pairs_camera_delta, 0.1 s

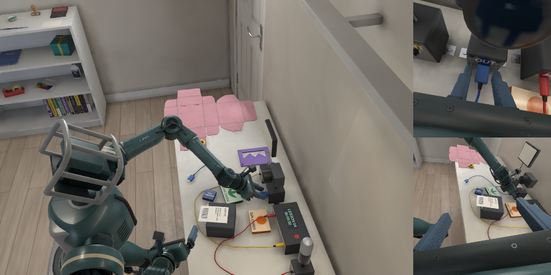R -90 307 1210, 21 -34 92, 89 -32 -32, 110. L 235 236 1629, 76 38 53, 15 69 -71, 34. Base. Camera 1342, -7 -73 -68

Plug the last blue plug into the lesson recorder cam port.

R: position x=+0 y=+0 z=+0 | L: position x=-23 y=-17 z=-14 rotation rx=+0.1 ry=+1.9 rz=+1.7 | base forward=+0 left=+0 turn_left=+0.0
